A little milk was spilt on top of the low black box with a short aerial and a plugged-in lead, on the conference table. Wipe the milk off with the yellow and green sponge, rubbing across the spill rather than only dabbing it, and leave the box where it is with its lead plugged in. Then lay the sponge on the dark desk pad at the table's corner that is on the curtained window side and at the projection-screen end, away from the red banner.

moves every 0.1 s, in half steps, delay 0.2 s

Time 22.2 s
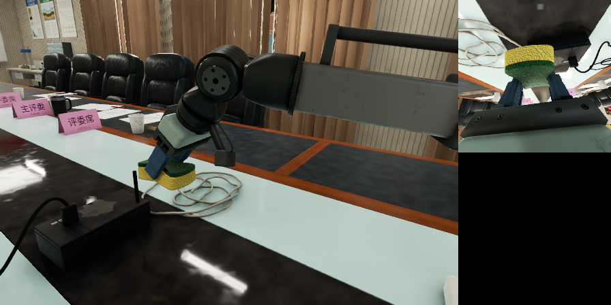C519 R471552374449578535446502416046e522510346

R591504552500504498500
R591508554500508498500
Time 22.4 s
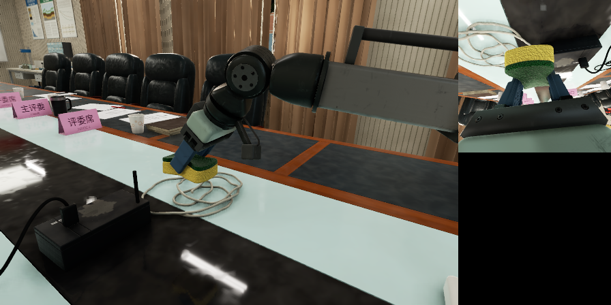C519 R481552380449579535446502416046e532510351

R593510556500508500500
R591512554
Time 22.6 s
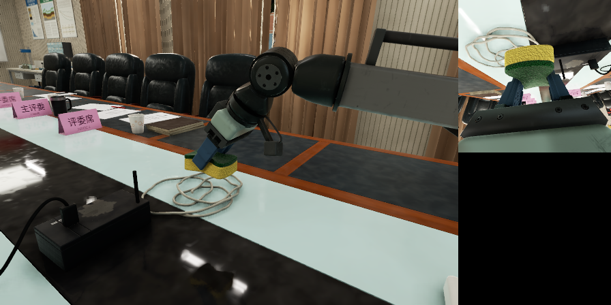C519 R491553386450579535445502417046e541511355

R593512556498504500500
R591512556498506500500
